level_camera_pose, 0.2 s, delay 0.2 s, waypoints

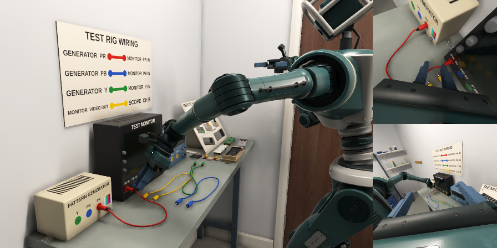R 381 -39 1289, -83 7 -56, -56 0 83, 110. L -149 355 805, -55 81 -22, -38 0 93, 30. Base. Camera 427, 0 19 98, 100 -1 0
R595490572417507444444500583110 L463589451445581478462500593030 B500500500

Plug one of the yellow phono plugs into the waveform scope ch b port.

L468589464456581462435500576030 B500500499
